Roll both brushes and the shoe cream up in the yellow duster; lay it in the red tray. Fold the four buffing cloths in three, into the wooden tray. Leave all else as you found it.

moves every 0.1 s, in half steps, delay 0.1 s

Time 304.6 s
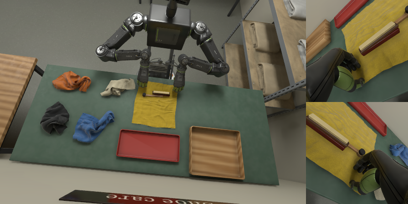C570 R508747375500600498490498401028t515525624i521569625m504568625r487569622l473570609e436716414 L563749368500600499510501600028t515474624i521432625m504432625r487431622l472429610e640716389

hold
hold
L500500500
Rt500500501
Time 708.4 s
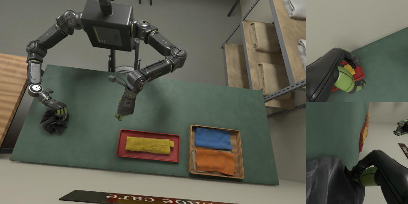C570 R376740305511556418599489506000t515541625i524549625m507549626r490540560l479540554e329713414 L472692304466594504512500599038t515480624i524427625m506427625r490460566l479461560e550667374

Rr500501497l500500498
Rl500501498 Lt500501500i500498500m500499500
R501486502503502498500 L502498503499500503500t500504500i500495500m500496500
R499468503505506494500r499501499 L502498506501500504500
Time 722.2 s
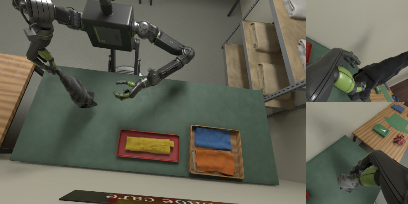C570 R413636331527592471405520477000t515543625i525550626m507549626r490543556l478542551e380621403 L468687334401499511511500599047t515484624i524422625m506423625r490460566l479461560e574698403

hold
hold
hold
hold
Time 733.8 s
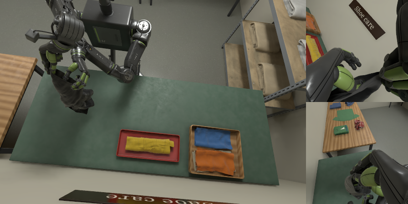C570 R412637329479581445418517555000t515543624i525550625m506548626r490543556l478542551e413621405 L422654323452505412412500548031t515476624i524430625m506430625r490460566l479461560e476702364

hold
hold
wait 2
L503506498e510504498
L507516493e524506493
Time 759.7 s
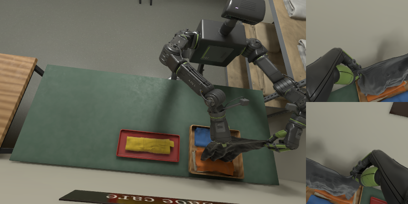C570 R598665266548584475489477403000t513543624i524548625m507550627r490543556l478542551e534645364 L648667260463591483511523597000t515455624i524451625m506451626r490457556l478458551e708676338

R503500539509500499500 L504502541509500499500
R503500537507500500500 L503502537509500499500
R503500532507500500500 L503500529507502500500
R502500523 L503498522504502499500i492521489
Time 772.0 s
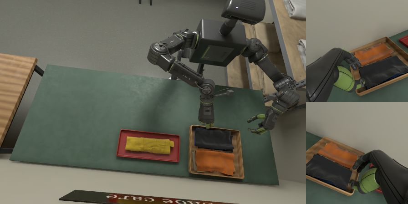C570 R596693293533594493489496401027t515526624i524568626m506568625r490540566l479539560e522652368 L656695286464593501511503599030t515476624i524431625m507431625r490460566l479461560e726692349

R499490503
L499494503
hold
hold
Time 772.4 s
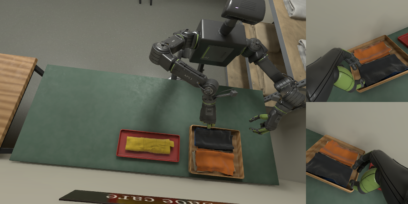C570 R596691293534594496489500401027t515526624i524568626m506568625r490540566l479539560e523652368 L656693286465594504511500599030t515476624i524431625m507431625r490460566l479461560e725691348

R496496512t500494500i500505500m500506500 L501496512t500506500i500494500m500493500
R492494523501500502500t500482500i500517500m500518500 L505494521501500497500t500518500i500482500m500482500
R489490527t500471500i500528500m500527500 L505492525t500529500i500471500m500472500
R489492527t500469499i500532499m500532500 L505490525499500498500t500528499i500472499m500469500
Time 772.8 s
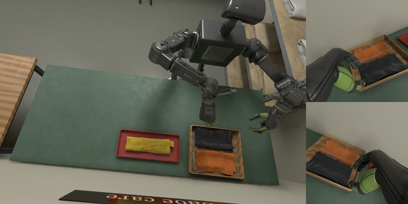C570 R595691296533594497489501401048t515516625i524578626m506579626r490540566l479539560e521651370 L657693288466594504511500599051t515486625i524420626m507420625r490460566l479461560e727691349

R491492526499500503500t500478498 L504492524499500498500t500521498
R491492526t500489498 L504494524501500497500
R491492526 L505494525i500496499
R491494526501500502500 L505492525499500498500
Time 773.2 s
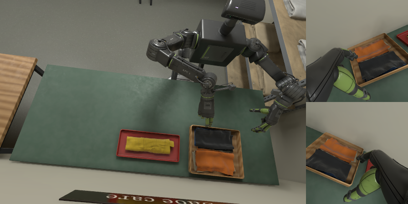C570 R593689301532595496488500401096t515489623i524604625m507605626r490540566l479539560e518651373 L658691293467594504511500599096t515512623i524397625m507394625r490460566l479461560e729690351

R492492527 L504492524
R492492527501500502500 L504492524501500497500
R491492526499500503500e493492515 L507492524501500497500
R491494526e491492516 L505492525
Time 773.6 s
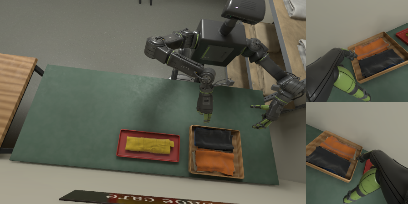C570 R591688307530595497488500401096t515488623i524604625m507606626r490540566l479539560e515649377 L660690298469595503511500599096t515512623i524395624m507394625r490460566l479461560e731690353

R491492526501500502500 L505492525501502497500
R491492526502498503500 L504492524
R491492526 L506492523501500497500
R493494525 L505492525
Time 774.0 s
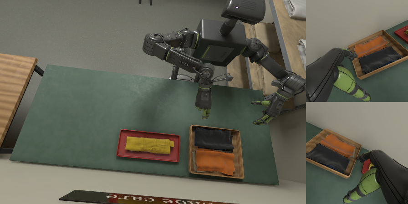C570 R589687312529596497489501401096t515488623i524604625m507606626r490540566l479539560e513649380 L661689303470595504512500599096t515512623i524395624m507394625r490460566l479461560e733689354

R491494526499500503500 L505492525499500498500
R492492527 L504492524498500497500
R494492526 L504492524
R491492526501500502500 L504492524501500497500
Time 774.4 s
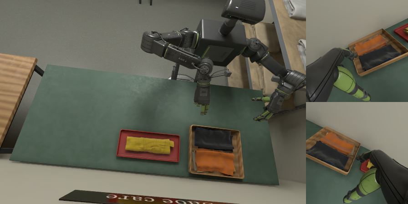C570 R587686317527596497489500401096t515488623i524604625m507606626r490540566l479539560e511649383 L662688308472596503511501599096t515512623i524395624m507394625r490460566l479461560e734688356

R490492524 L506492523
R493494522501500502500 L505494521
R497496514
L501498504
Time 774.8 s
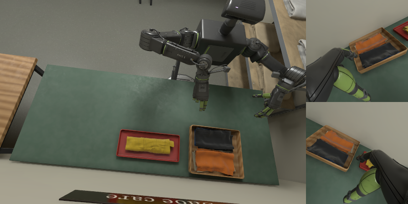C570 R585685322526597498489501401096t515488623i524604625m507606626r490540566l479539560e509648386 L663686312473596503511500599096t515512623i524395624m507394625r490460566l479461560e736687357

hold
hold
hold
hold
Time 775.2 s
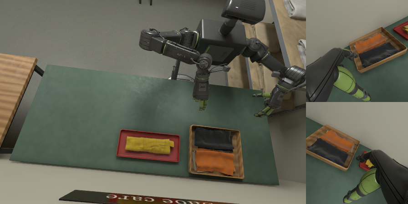C570 R585685322526597498489501401096t515488623i524604625m507606626r490540566l479539560e509648386 L663687312473596503511500599096t515512623i524395624m507394625r490460566l479461560e736687357

hold
hold
hold
hold
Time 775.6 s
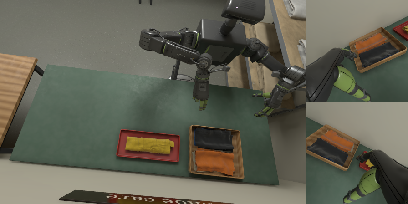C570 R585685322526597498489501401096t515488623i524604625m507606626r490540566l479539560e509648386 L663686312473596503511500599096t515512623i524395624m507394625r490460566l479461560e736687357

hold
hold
hold
hold
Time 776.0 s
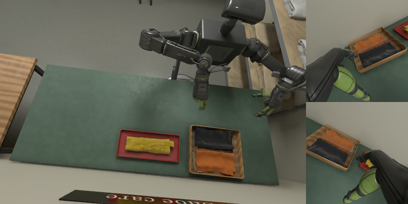C570 R585685322526597498489501401096t515488623i524604625m507606626r490540566l479539560e509648386 L663687312473596503511500599096t515512623i524395624m507394625r490460566l479461560e736687357

done
